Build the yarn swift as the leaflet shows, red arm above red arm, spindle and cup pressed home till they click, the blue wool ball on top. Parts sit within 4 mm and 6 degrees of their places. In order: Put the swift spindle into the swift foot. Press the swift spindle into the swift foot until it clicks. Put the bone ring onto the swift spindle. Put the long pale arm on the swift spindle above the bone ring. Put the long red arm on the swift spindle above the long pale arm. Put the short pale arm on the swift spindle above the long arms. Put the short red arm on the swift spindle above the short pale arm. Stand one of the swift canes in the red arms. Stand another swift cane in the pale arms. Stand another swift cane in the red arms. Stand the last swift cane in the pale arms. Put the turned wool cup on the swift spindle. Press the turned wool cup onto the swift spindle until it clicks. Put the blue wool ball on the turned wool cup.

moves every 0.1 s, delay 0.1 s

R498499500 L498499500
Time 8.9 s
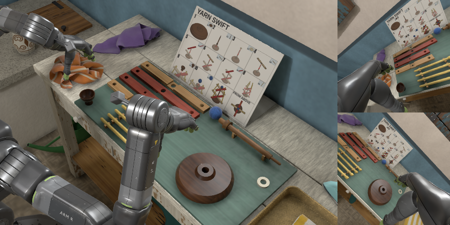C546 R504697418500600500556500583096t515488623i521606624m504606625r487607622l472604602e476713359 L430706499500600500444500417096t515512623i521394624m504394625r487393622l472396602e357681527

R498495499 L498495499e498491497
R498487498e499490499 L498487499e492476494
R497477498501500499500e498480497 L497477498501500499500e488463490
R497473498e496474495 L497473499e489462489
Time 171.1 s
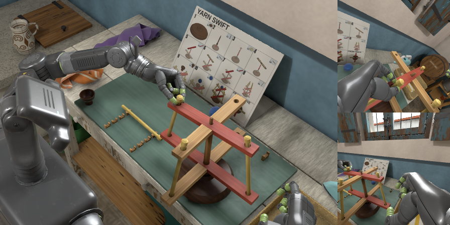C546 R560697371461571559558469575034t515513610i515580610m507543574r490540566l479539560e512686271 L508704461539535415412488454000t516463625i517442625m507455563r490457556l478458551e395712501

L486500480497492502500
L487500477497491502500
L488500474497491502500e493490501
L490500472496491501500e499494501
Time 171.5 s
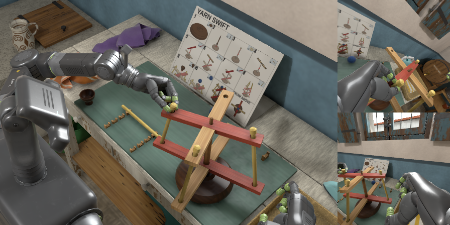C546 R560697371461571559558469575034t515513610i515580610m507543574r490540566l479539560e512686271 L504704452549533419418484444000t515463625i517442625m507455563r490457556l478458551e389709502

L493500471495491501500
L496500471495491501500
L499500471495491500500
L502500473496491499500t505484494i501514495
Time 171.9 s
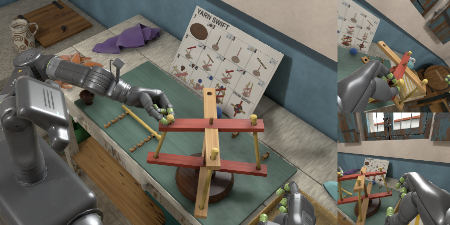C546 R560697371461571559558469575034t515513610i515580610m507543574r490540566l479539560e512686271 L502704440558529424426479436000t515463625i517442625m507455563r490457556l478458551e391709502

L504500474496492499500
L506500475496492499500
L507500477496493499500
L508500480496493498500e535508490
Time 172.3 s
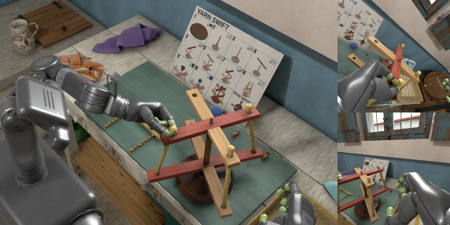C546 R560697371461571559558469575034t515513610i515580610m507543574r490540566l479539560e512686271 L504705430567525430434477429000t516463624i516442626m507455563r490457556l478458551e404714500

L509499482497493498500e534508489
L509499484497494498500e532513486
L508500487498495499500e529517485
L506501491498496499500e522516487
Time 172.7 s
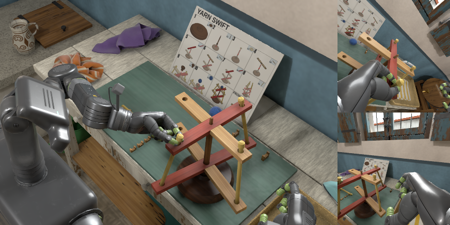C546 R560697371461571559558469575034t515513610i515580610m507543574r490540566l479539560e512686271 L508704423573520435440475424000t516463624i516442626m507455563r490457556l478458551e418718496

L504500495e513510492
hold
hold
hold
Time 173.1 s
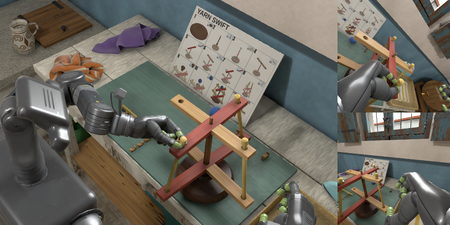C546 R560697371461571559558469575034t515513610i515580610m507543574r490540566l479539560e512686271 L510704421575519437442475423000t516463624i516442626m507455563r490457556l478458551e423722492

hold
hold
Lt503485495
hold
L499500501
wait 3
L501499499e506505496
L502499497499499500500e509509493
L503500497499498499500e511512491
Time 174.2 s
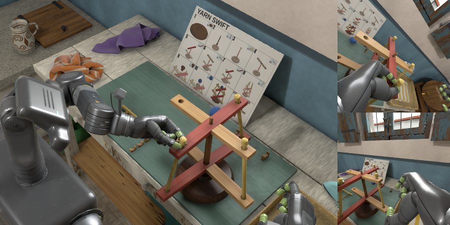C546 R560697371461571559558469575034t515513610i515580610m507543574r490540566l479539560e512686271 L510705421575519437442475423000t515463624i516442626m507455563r490457556l478458551e424723492

L503500497e509511491
Le506508494
hold
L497499503
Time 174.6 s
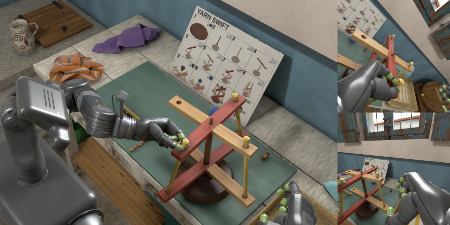C546 R560697371461571559558469575034t515513610i515580610m507543574r490540566l479539560e512686271 L512705419576518438443475422000t515463624i516442626m507455563r490457556l478458551e427727489

L494498506501502501500
L493499508501503501500
L493499507
L495499505500502500500
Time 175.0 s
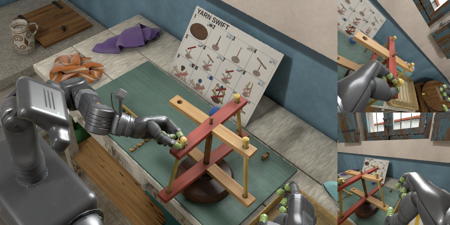C546 R560697371461571559558469575034t515513610i515580610m507543574r490540566l479539560e512686271 L510705421575519437441475423000t515463624i516442626m507455563r490457556l478458551e424727491

hold
hold
hold
Lt501492498i501508498
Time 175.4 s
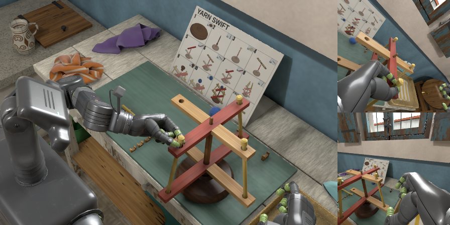C546 R560697371461571559558469575034t515513610i515580610m507543574r490540566l479539560e512686271 L509705422574519435440475424000t515463624i516442626m507455563r490457556l478458551e422726492

Lt500499500i500501500
Lt500501500i500499500
Lt501501500i500498500
Lt501502499i500498499
